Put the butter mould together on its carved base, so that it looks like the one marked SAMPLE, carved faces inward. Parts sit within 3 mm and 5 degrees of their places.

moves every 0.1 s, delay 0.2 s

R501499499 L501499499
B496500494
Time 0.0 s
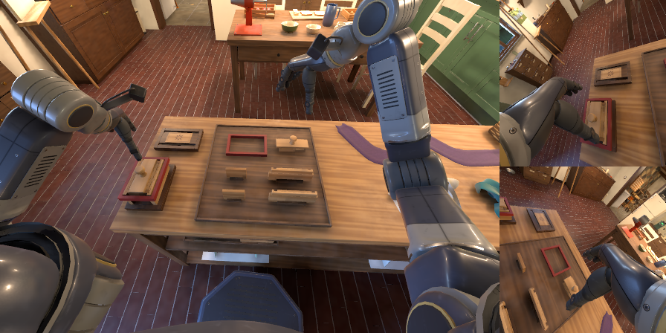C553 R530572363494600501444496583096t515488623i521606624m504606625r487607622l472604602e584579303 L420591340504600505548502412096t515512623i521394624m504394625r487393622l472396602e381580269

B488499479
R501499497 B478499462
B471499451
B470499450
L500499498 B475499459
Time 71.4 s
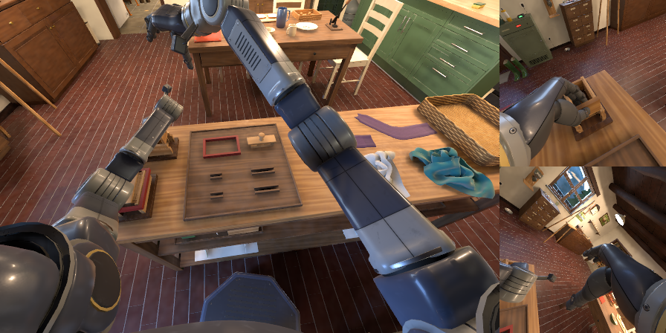C553 R446553388467584544418451531096t515488623i521606624m504606625r487607622l472604602e532559310 L406636399497591541600502504004t517459623i521439624m504441622r490460566l479461559e415596303

hold
L501500499500500501500
L501501499
L501501499500500502500
L501501499
L501505499
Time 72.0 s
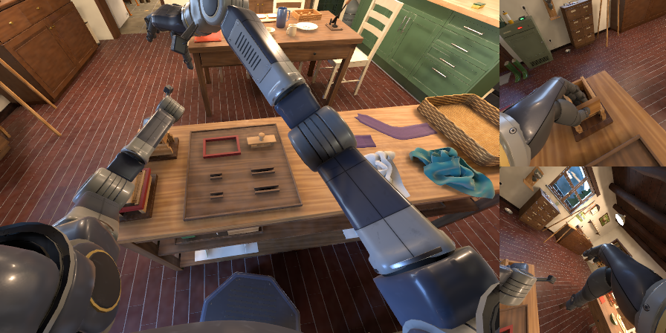C553 R446553388467584544418451531096t515488623i521606624m504606625r487607622l472604602e532559310 L406636399496591541600503504004t517459623i521439624m504441622r490460566l479461559e415596303

L501508499
L501511498
L501513498
L500513499
L500512499e502500501
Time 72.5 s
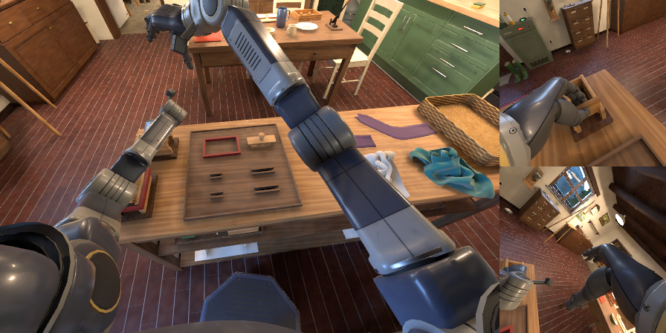C553 R446553388467584544418451531096t515488623i521606624m504606625r487607622l472604602e532559310 L406642399495591541600504504004t517459623i521439624m504441622r490460566l479461559e417598302

L501510498e502499501
L501508498
L501506499
L501504499
L501502499
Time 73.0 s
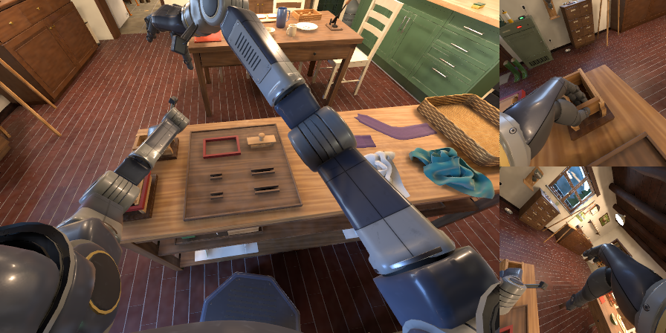C553 R446553388467584544418451531096t515488623i521606624m504606625r487607622l472604602e532559310 L406648399495591541600504504004t517459623i521439624m504441622r490460566l479461559e418598302

L501501499
hold
L500500498
hold
hold
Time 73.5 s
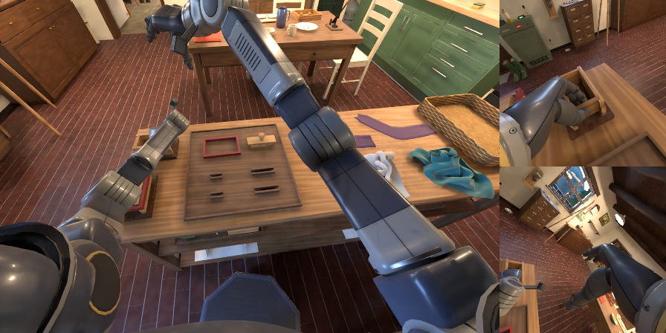C553 R446553388467584544418451531096t515488623i521606624m504606625r487607622l472604602e532559310 L406649399495591541600504504004t517459623i521439624m504441622r490460566l479461559e418599302

L501500499
hold
hold
hold
L500500499500501501500
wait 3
Lt500491497i500505499m500504499
Lt499500500i500501500m500501500
Lt500502500i500499500m500499500
Lt500502500i500497500m500497500
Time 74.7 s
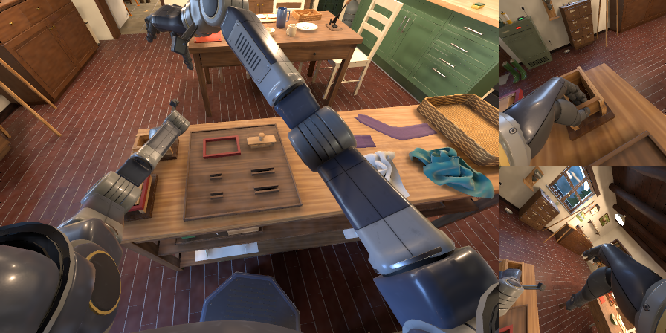C553 R446553388467584544418451531096t515488623i521606624m504606625r487607622l472604602e532559310 L406649399494591541600505503006t517460623i522439624m504441623r490460566l479461559e418599302

L501500499t500503500i500496500m500496500
Lt499510500i500494500m500493501
L501498498500500500500t499511501i501496501m501495502
Lt498509501i502498501m502497502
L501494499m502498502
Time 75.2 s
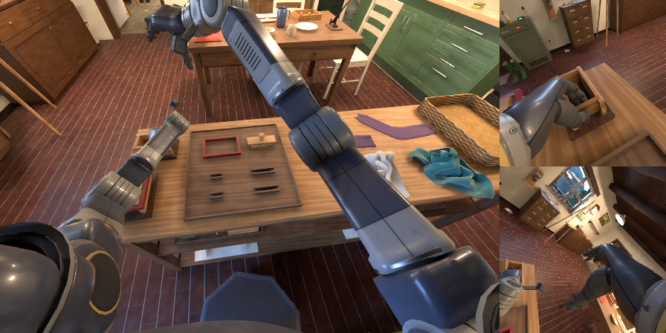C553 R446553388467584544418451531096t515488623i521606624m504606625r487607622l472604602e532559310 L406650399494591541600505503019t517468624i522433624m504435623r490460566l479461559e418599302

L501487499i501500500
L506479499499504500500
L515474499497510500500
L525479500495516501500
L536491501493523501500e496497500
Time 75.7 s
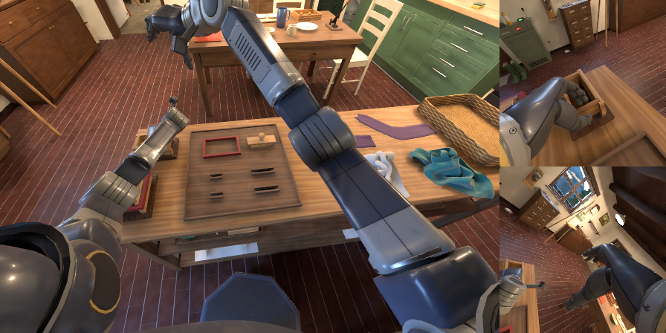C553 R446553388467584544418451531096t515488623i521606624m504606625r487607622l472604602e532559310 L408643399496592540600505498027t515474625i524432625m506432625r490460566l479461559e416598302

L543500502492529501500
L545503502491531502500
L547504501491531503500
L548504501492530504500e506496507
L547505501493530505500e507493509
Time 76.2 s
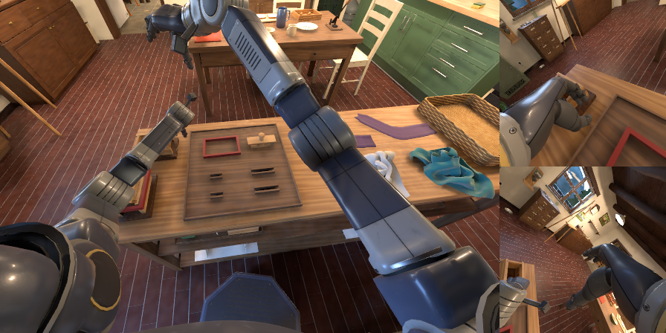C553 R446553388467584544418451531096t515488623i521606624m504606625r487607622l472604602e532559310 L429641400510597524587504451027t515474625i524432625m506432626r490460566l479461559e416597302

L547505501494531506500e509493510
L547505501494530506500
L545504501495529507500
L540503501497526506500
L533503500497521505500
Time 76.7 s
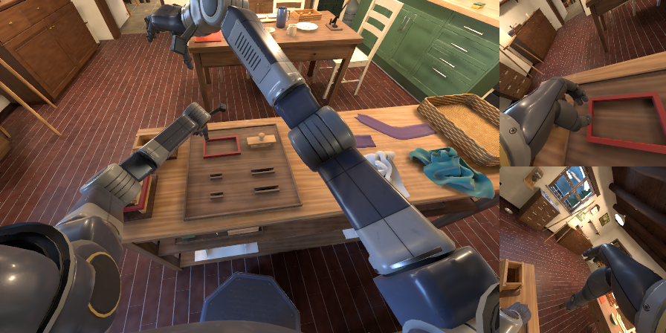C553 R446553388467584544418451531096t515488623i521606624m504606625r487607622l472604602e532559310 L454644401507600506546502411027t515474625i524432625m506432626r490460566l479461559e421594307

L524503499498515504500
L516503499499510502500
L509504499500506501500
L504504499
L502504499e502497502
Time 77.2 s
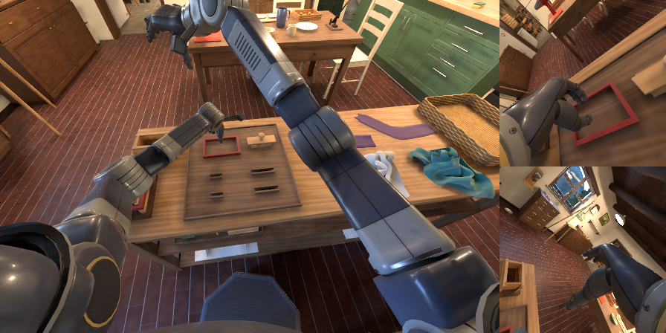C553 R446553388467584544418451531096t515488623i521606624m504606625r487607622l472604602e532559310 L468647401500600500516500401027t515474625i524432625m506432626r490460566l479461559e426593310

L501502499500500500500e502497503
L500500499
hold
hold
Lt500503500i500496500m500499500
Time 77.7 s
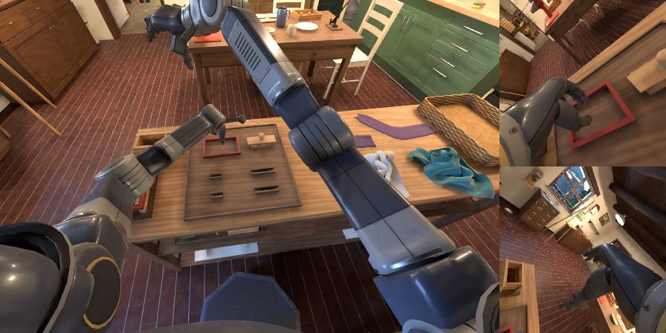C553 R446553388467584544418451531096t515488623i521606624m504606625r487607622l472604602e532559310 L469648401500600500515500401027t515474625i524432625m506432626r490460566l479461559e426593310

Lt499516502i501480500m500489501r500501505l500500501
Lt497537498i500459494m500470498r498491529l501500515
Lt498549488i498453487m499455491r495454548l497480541
Lt499542483i497462484m498453484r495419534l492438539
Lt500527484i497477487r499426511l489417508
L501499499t502512491r502458493l494439487
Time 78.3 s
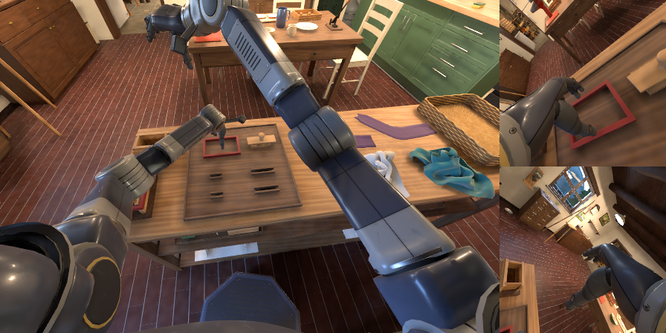C553 R446553388467584544418451531096t515488623i521606624m504606625r487607622l472604602e532559310 L469648401500600500515500401096t513523617i522381614m505387618r484418616l475441602e426593310

Lm499493496r503484493l499475484
Lt502502497m500496497r501490494l500492491
L501502498t501495505i500506505m500505504r501501503l502502502
L501509498t500495505m500505505r500503503l502501502
L501515498t500496504i500506505m500505504r500505504l501501502
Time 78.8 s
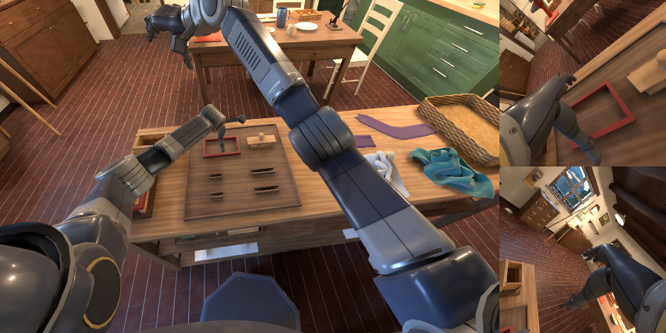C553 R446553388467584544418451531096t515488623i521606624m504606625r487607622l472604602e532559310 L469649401500600500515500401096t515536607i521371608m504370609r487371606l469378587e426593310

L501517498t500496503i500505504m500505504r500504503l501503503
L501517498t500497502
L501514498
L501511498t500498501
L501508498i500503501m500502500
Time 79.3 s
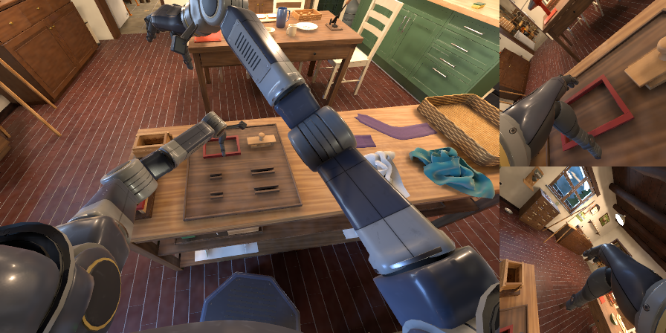C553 R446553388467584544418451531096t515488623i521606624m504606625r487607622l472604602e532559310 L469657401500600500515500401096t515528614i521380615m504379616r488379612l472383592e428596309

L500505499i501500500m499500500
L500503499m500499500
L501501499m500499500
hold
hold
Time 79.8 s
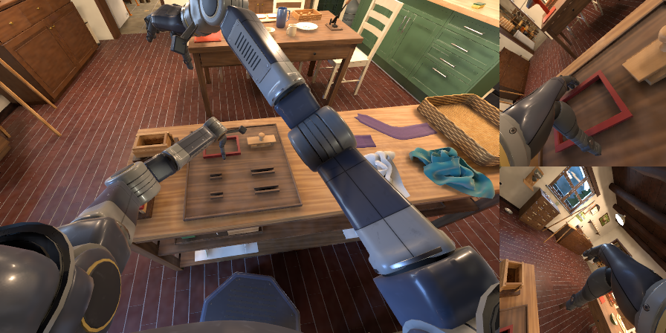C553 R446553388467584544418451531096t515488623i521606624m504606625r487607622l472604602e532559310 L469661401500600500515500401096t515527615i521380615m504379617r488379612l472383592e429597309

hold
Lt500495503i500505504m500505504r500505503l500504504
hold
Li500506504m500505504r500504503l500504504
Lt500498501i500503501m500506503r500503503l500505504
Lm500506503r500504503l500505504
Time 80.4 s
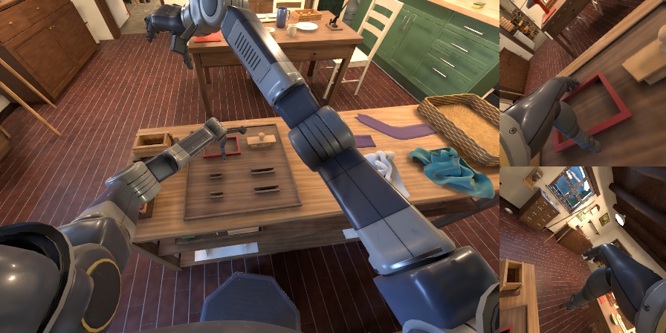C553 R446553388467584544418451531096t515488623i521606624m504606625r487607622l472604602e532559310 L469661401500600500515500401096t515522617i521385619m504384620r488383615l472387596e429597309

Lt500498501m500506503r500505503
Lt500497502m500505503r500506503l500507505
Lt500496502i500499499m500506502r500505503l500507504
Lt500497502i500499500m500507502r500505502
Lt500497501i499500500m500503500r500501500l500499500
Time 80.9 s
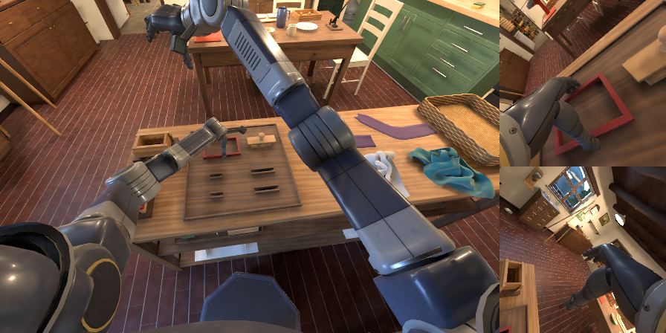C553 R446553388467584544418451531096t515488623i521606624m504606625r487607622l472604602e532559310 L469661401500600501515501401096t515519619i521386619m504390624r488390620l472396603e429597309

Lt500489503i499505502m500505501r500502501
Lt500480505i500509503m500507501
Lt499479504i500509503m500509501r500504501
Lt499482504m500511502r500507502
hold
Lm501512502
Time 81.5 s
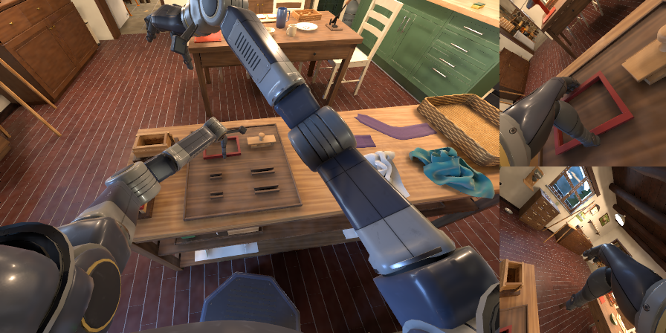C553 R446553388467584544418451531096t515488623i521606624m504606625r487607622l472604602e532559310 L469661401500600500515500401096t516515621i521388620m504389624r487389620l471396602e429597309

Lt498483503r501506502
L501498499
L501493499
L501487499
L500482499
L500483499e497492504
L500488499
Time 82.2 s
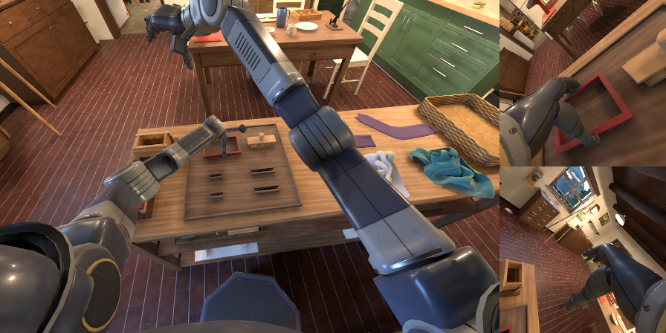C553 R446553388467584544418451531096t515488623i521606624m504606625r487607622l472604602e532559309 L469658400500600500515500401096t516515621i521388620m504389624r488389620l471396602e428596309

L501492499t496484503i500509503r501507502
L501494499
L501495499
hold
hold
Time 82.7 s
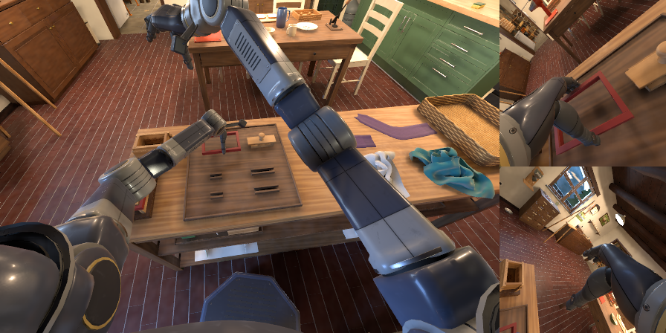C553 R446553388467584544418451531096t515488623i521606624m504606625r487607622l472604602e532559309 L469653401500600500515500401096t516515621i521388620m504389624r488389620l471396602e427594309

Lt496485503
hold
hold
L500491498
L499482498
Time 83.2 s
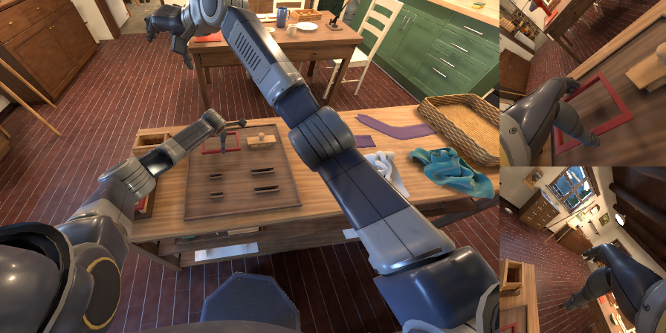C553 R446553388467584544418451531096t515488623i521606624m504606625r487607622l472604602e532559310 L469652401500600500515500401096t515516621i521389620m504389624r488389620l471396602e427594310

L493475499
L483473498
L470477498e479492495
L458485497e475495491
L451491497e475498487
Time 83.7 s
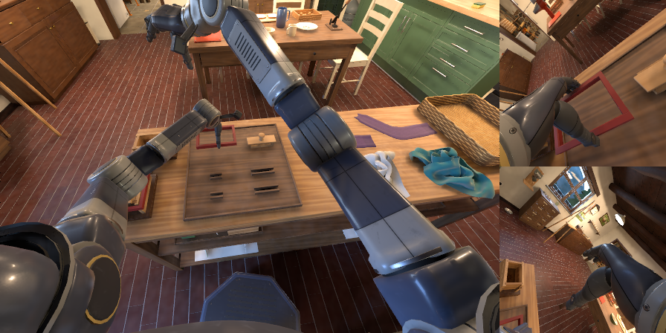C553 R446553388467584544418451531096t515488623i521606624m504606625r487607622l472604602e532559310 L461641400500600500515500401096t515516621i521389620m504389624r488389620l471396602e419591308

L449494497499501500500e477499486
L449496497e479499486
L450495497e481498486
L450495497t498485503i500508503m500512502e483497487
L449495497e485496489
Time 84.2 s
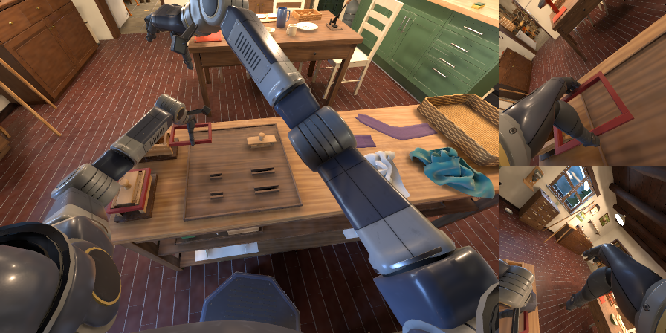C553 R446553388467584544418451531096t515488623i521606624m504606625r487607622l472604602e532559310 L433638399500600499514499401096t515516621i521389620m504389624r488389620l471396602e406591300

L449495496e486496490
L449495497e488494492
L451496497
L455496497
L465500497
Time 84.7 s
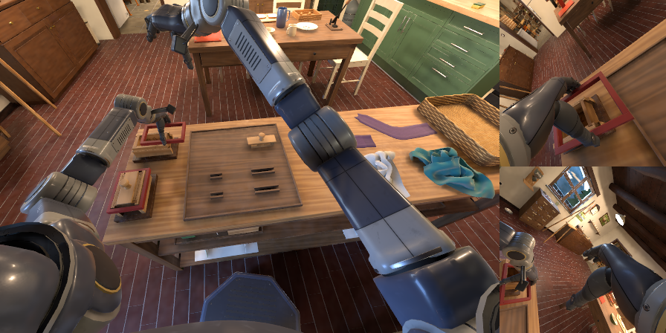C553 R446553388467584544418451531096t515488623i521606624m504606625r487607622l472604602e532559310 L405636398500600499514499401096t515516621i521389620m504389624r488389620l471396602e399588294

L475505498
L486508498
L495509498t498486502i499508502m501513502r500507502
L499507498
L501504499
